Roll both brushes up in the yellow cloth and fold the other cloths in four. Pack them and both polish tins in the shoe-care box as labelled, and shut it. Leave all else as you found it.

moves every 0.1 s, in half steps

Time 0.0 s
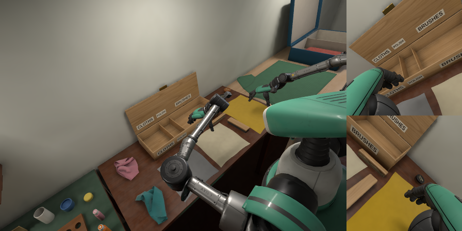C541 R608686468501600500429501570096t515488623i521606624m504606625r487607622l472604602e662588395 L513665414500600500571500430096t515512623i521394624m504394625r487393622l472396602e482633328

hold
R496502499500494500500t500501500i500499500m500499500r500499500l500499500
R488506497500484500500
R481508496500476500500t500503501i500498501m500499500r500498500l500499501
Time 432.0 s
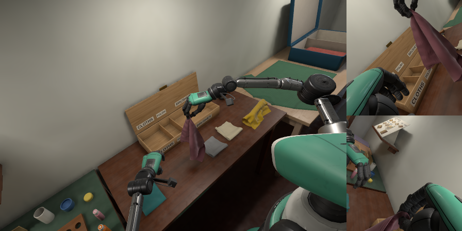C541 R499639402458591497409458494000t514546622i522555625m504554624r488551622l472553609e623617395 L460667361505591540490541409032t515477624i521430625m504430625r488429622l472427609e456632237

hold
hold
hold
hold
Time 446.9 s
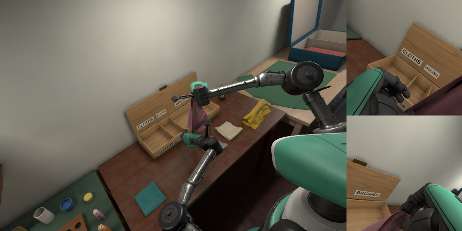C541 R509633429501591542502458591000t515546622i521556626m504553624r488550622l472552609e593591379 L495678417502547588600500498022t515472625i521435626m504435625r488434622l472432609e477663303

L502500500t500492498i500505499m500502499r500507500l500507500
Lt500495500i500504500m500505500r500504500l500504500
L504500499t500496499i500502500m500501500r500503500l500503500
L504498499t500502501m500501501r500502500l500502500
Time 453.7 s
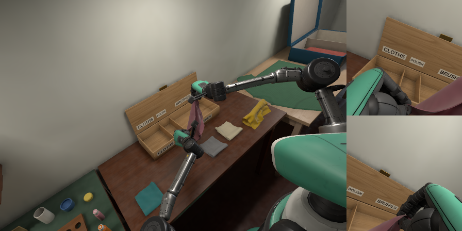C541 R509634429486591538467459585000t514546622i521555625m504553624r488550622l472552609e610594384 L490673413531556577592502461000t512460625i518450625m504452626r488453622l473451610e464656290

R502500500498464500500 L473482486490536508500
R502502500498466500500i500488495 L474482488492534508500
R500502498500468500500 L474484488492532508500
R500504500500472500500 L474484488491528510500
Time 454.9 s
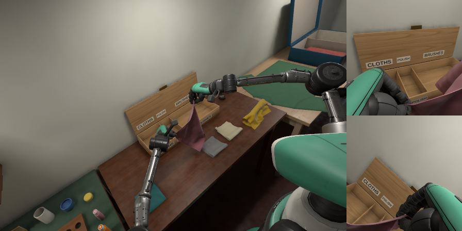C541 R506638427471593523427463558000t514546622i522554625m504554624r488550622l472552609e623602389 L475664403547577543557510419000t512459625i518450625m504451626r488453622l473451610e457638278

R488518491498486498500 L473484482494516519500
R488520491498486498500 L473488482495516521500
R488522491498486498500 L475488482497514522500
R488522489498488500500 L477488483497512520500
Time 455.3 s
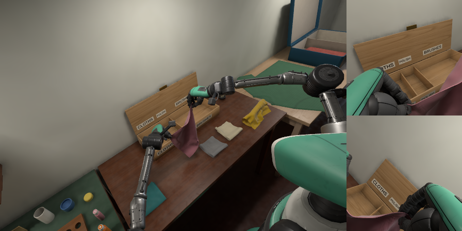C541 R503643424470594519421465550000t514546622i522554625m504554624r488549622l472552609e622604390 L469662399538586535545515412000t512459625i518450625m504451626r488453622l473451610e456636277

R488520489500490500500 L479488485497510520500
R490518491500494498500e490498500 L479490485497510520500
R490518491498496498500 L479494485497508520500
R490516491498496498500 L481494485498506518500
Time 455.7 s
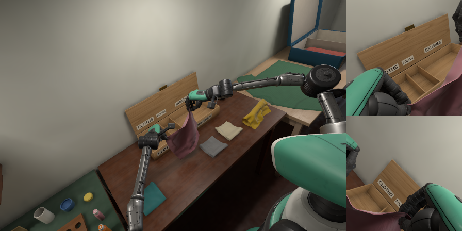C541 R501647423470594517418466547000t514546622i522554625m504554624r488549622l472552609e620605391 L464660395528591531538519409000t512459625i518450625m504451626r488453622l473451610e456635275

R490520491 L483494486498504518500
R490518491500498500500 L485496486498504518500
R490520491498498500500 L485498486500504518500
R488520491498498498500 L484496488500504518500e498488489
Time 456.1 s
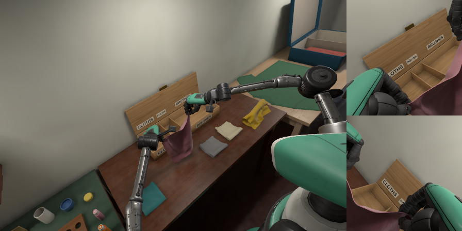C541 R499651421471594516417467545000t514546622i522554625m504554624r488549622l472552609e618606391 L461660393517594530532523408000t512459625i518450625m504451626r488453622l473451610e455633273

R488520491 L484496488500502518500e498488489
R488518489500498498500 L486496489500502518500e498492489
R490518490 L486498489500502516500e498492489
R490516491 L486496489500502516500e498494489
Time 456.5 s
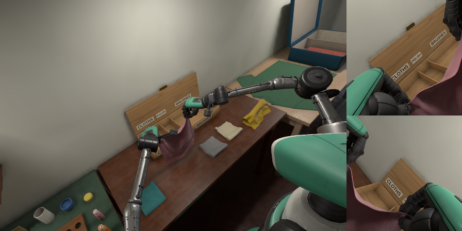C541 R496655419472595515416468544000t514546622i522554625m504554624r488549622l472552609e615606392 L457659390505595529528527408000t512459625i518450625m504451626r488453622l473451610e455631270

R490518491498498500500 L488496489500500516500
R492518492 L490500490501500515500
R491514494 L490498491501500513500
R493512494 L492498492502500511500
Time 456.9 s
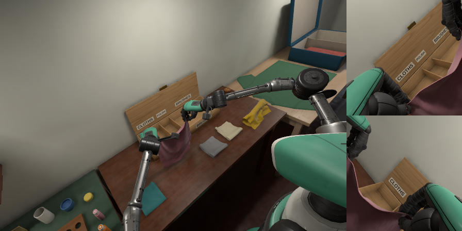C541 R495658418472595514416469544000t514546622i522554625m504554624r488549622l472552609e613607392 L455659389497595530526529408000t512459625i518450625m504451626r488453622l473451610e455631268

R493510494 L491498494500500510500
hold
hold
hold
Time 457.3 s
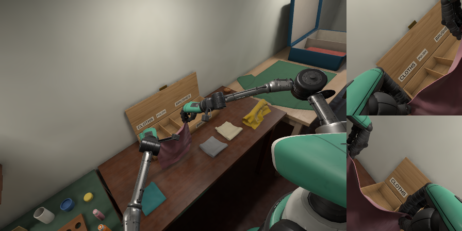C541 R494660417472595514416469544000t514546622i522554625m504554624r488549622l472552609e612608392 L453659388493595530524530408000t512459625i518450625m504451626r488453622l473451610e455631267

hold
R500498500500500498500
hold
hold
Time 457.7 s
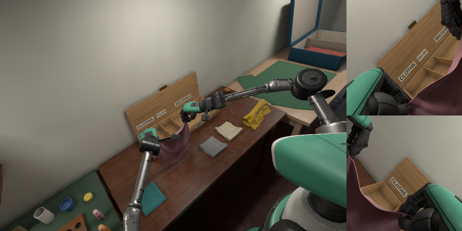C541 R494660417473595514416469544000t514546622i522554625m504554624r488549622l472552609e612608392 L453659388493595529524530408000t512459625i518450625m504451626r488453622l473451610e455631267

hold
hold
hold
hold
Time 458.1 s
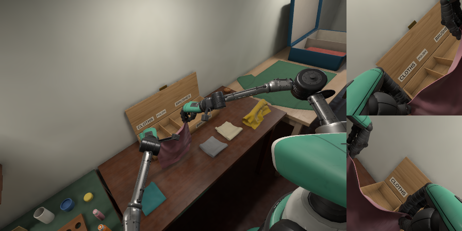C541 R494660417473595515416469544000t514546622i522554625m504554624r488549622l472552609e612608392 L453659388493595529524530408000t512459625i518450625m504451626r488453622l473451610e455631267

hold
hold
hold
hold
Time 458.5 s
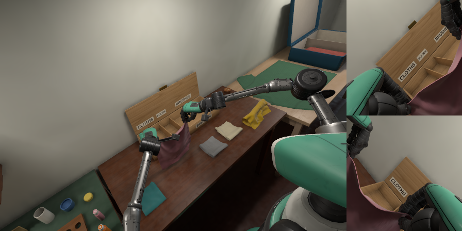C541 R494660417473595515416469544000t514546622i522554625m504554624r488549622l472552609e612608392 L453659388493595529524530408000t512459625i518450625m504451626r488453622l473451610e455631267

hold
R500504498 L499502496
R501510496 L497504493
R499516494 L496508491
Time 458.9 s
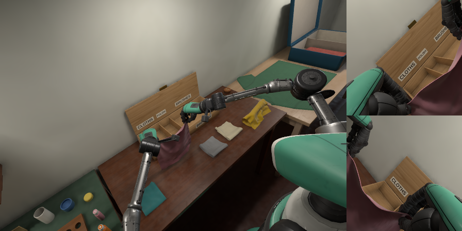C541 R494661417473595515416469544000t514546622i522554625m504554624r488549622l472552609e612608392 L453660387493595529524530408000t512459625i518450625m504451626r488453622l473451610e454631267

R500518492 L494510488
R498520489 L495512487
R500522490e498504502 L495514487
R500522490e498504502 L499514487
